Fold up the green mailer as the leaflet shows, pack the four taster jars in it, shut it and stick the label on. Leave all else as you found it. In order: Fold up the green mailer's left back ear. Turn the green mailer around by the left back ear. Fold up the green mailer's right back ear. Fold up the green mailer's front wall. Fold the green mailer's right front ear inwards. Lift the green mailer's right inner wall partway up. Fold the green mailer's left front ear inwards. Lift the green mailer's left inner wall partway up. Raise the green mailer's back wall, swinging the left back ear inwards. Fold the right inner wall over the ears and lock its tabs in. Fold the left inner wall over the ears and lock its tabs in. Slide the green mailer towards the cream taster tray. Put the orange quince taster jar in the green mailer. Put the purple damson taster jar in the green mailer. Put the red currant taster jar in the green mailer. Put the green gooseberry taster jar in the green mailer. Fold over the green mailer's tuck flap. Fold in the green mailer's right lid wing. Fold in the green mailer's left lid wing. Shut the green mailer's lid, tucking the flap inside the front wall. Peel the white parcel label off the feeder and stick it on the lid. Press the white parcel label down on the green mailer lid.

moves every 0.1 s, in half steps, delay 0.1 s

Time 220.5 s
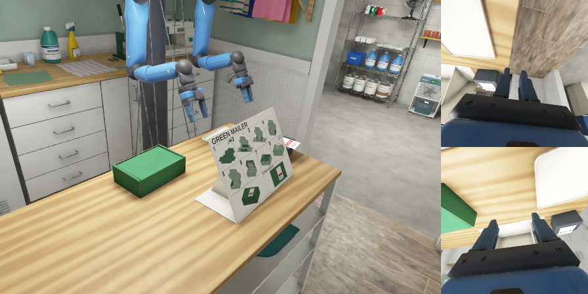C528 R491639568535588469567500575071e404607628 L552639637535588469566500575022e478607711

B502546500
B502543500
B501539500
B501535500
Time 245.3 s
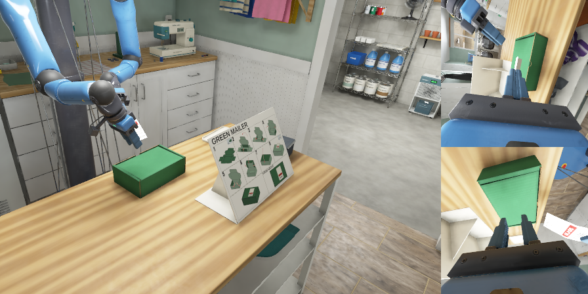C528 R437634489530590532422503562030e356593518 L417630531549541423466590526000e393602658

R503520490 L544520433
R503518490 L543520435500498500500
R501516489 L542520437
R500516491500498500500 L541522438
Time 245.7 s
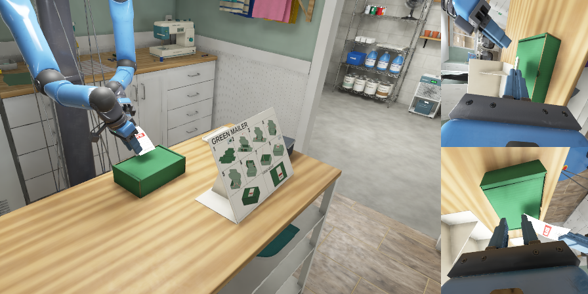C528 R437638487529590533421503562030e357592517 L427635516550540424466591526000e389606642

R500516491 L538526441
R501518489 L527536456
R505520496 L515546474500498500500
R523522520503498504500 L505552491
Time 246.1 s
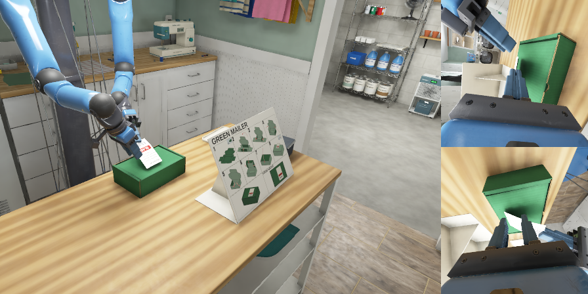C528 R438642485529590533421503561030e358591515 L435642505551540424466591525000e391607628

R542528544504496505500 L497550501
R549532552503496506500 L493546508
R542538549503496506500 L493536508
R529538535503498504500 L495520504
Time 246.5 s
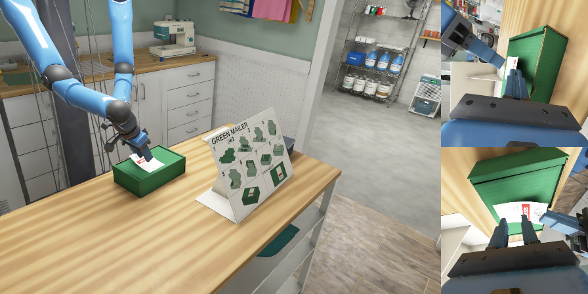C528 R446649494524590536419498559030e364588516 L434653505551540424466591525000e391607625

R514536519
R505530507
R499522502 L497498501500500500513
R497514501
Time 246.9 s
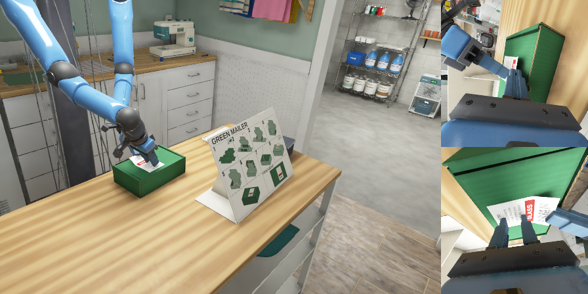C528 R449656497523590537419497558029e369584516 L434654505551540424466591525000e391607625

hold
hold
R498516499500502500500 L494500506
R498516499493506492500 L476494530
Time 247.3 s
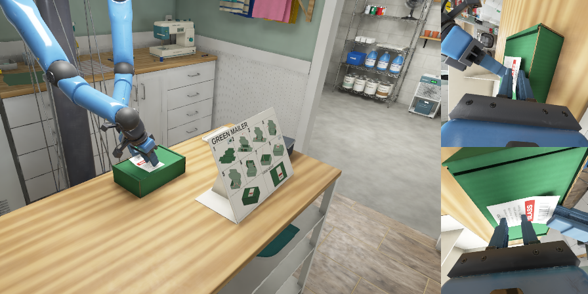C528 R449656497524590537419498558029e369584516 L433654505551540424466591525013e391607625

R497516501486512483500 L457486556
R496516503489510487500 L465480563
R496514503 L482476556
R494498506 L489476551
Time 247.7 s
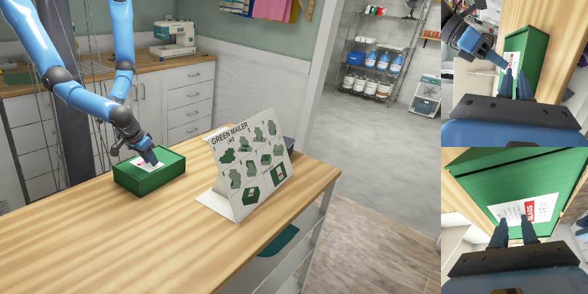C528 R449656497535589529423510563030e362591521 L426651517551540424466591525013e390607637

R487484511 L492478546
R471478523 L495486529
R455486535
R462504527
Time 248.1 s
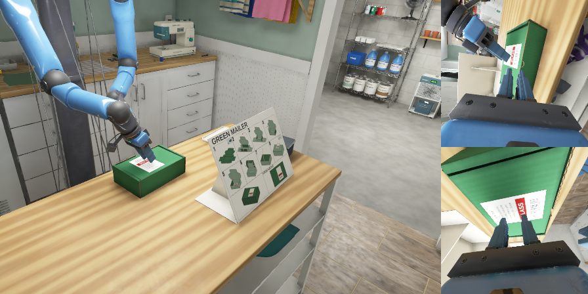C528 R445653501534590529423509563030e357595524 L425647525551541424466590525013e390605647

R481518513
R496524503
R503524499
R503514499
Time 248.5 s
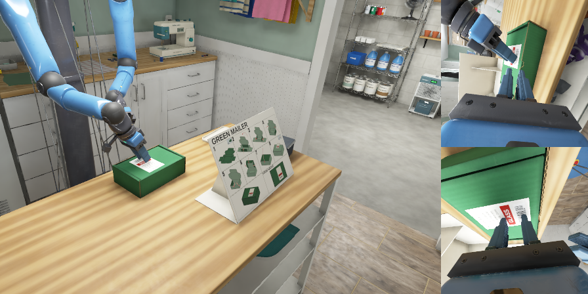C528 R441656503534589529423509563031e352598527 L424647525551540424466591525013e389605647

hold
hold
hold
hold
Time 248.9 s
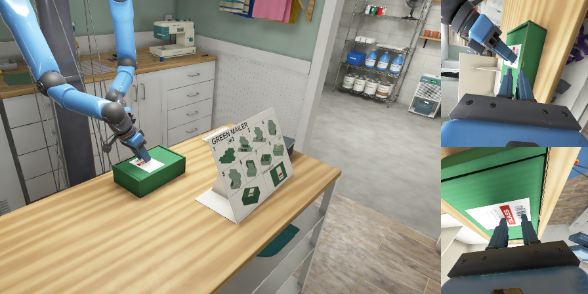C528 R441656504534589529423509563030e353598527 L424647525551540424466591525013e389605647

hold
L504502497
L506502497
hold
hold
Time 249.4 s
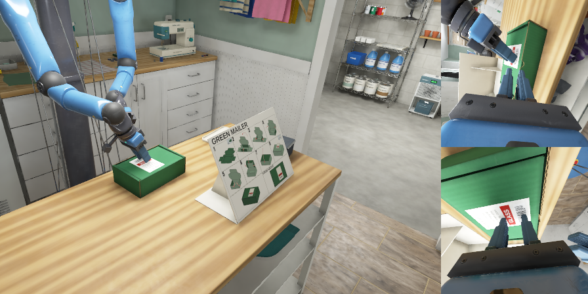C528 R441656503534589529423509563030e353598527 L425647525551540424466591525013e389605647

hold
R503490499504496505500 L510484510500500500540
R497466496507496508540 L518468521500500500540
R474448481500512504540 L522460526500500500540
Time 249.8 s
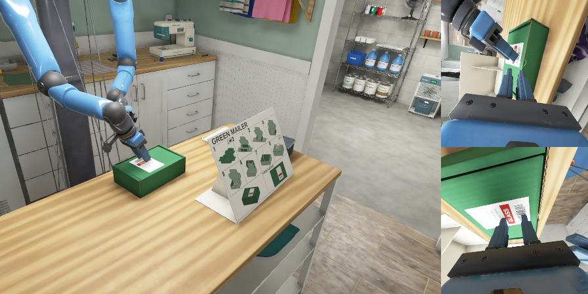C528 R441655503531590532422505562030e354597526 L426644527551540424466591525013e389605648

R443446466492530502540 L521458528500500500540
R428446462489538499540 L517458530500500500540
R426446461490540497540 L517458528499500497540
R427448459491540495538 L518460526499500497540
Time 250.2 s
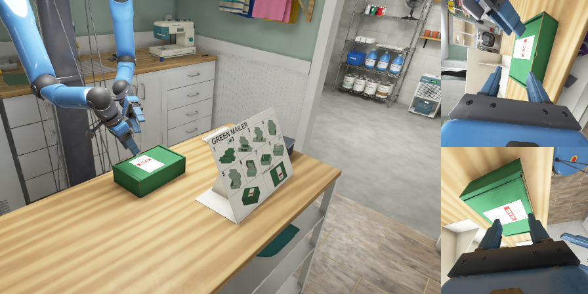C528 R429643496536591520437508577063e345601529 L431636533551540424466591525053e386603654

R430450456492540493500 L520464522500500500540
R431450455492540493500 L515478513500500500540
R436452459494536494500 L506494506500500500528
R458470476496522495500
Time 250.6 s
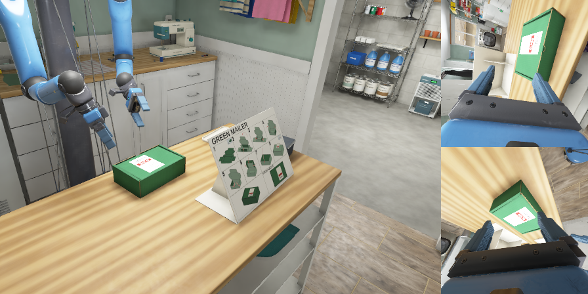C528 R414631487544590502463516592094e332605535 L434629537551540424467591525088e382601658

L500500500
hold
hold
R501500498
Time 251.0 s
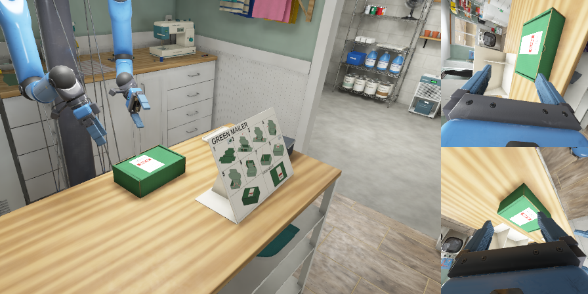C528 R410629485546589498469518594094e329606537 L434629537551540424467591525094e382601658

hold
hold
hold
hold
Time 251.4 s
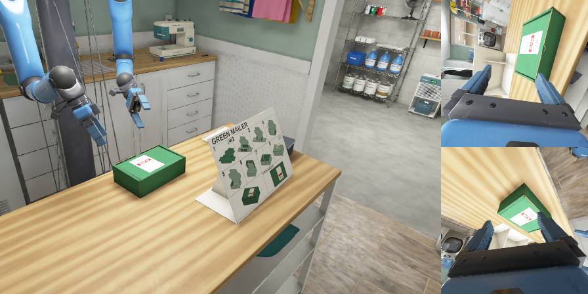C528 R410629485545589498469518594094e329606537 L434629537551540424466591525094e382601658

hold
R502500501 L499500502
hold
hold
hold
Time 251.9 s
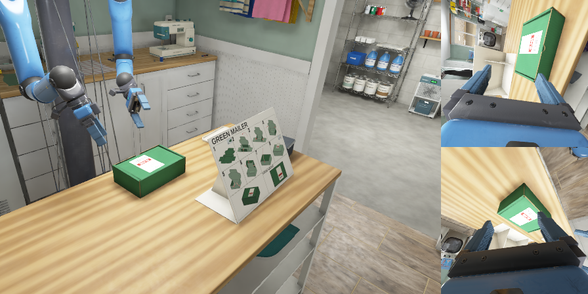C528 R410629485545589498469518593094e329606537 L434630537551540424467591525094e382601658

hold
hold
hold
hold
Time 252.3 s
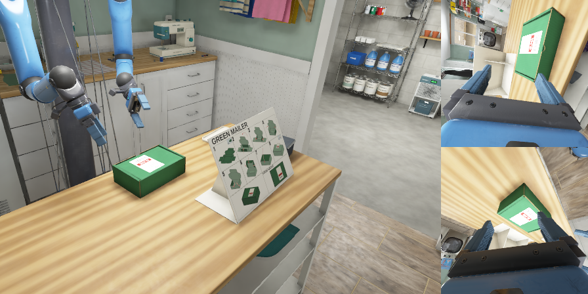C528 R410629485545589498469518593094e329606537 L434629537551540424467591525094e382601658

hold
hold
hold
hold
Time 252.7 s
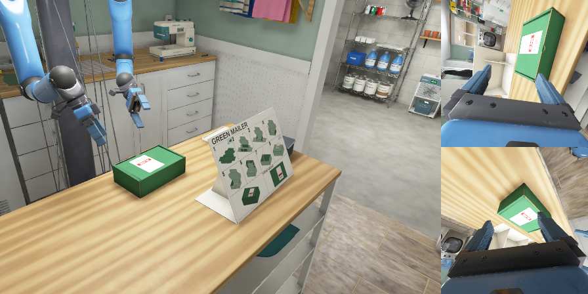C528 R410629485545589498469518593094e329606537 L434629537551540424466591525094e382601658

done
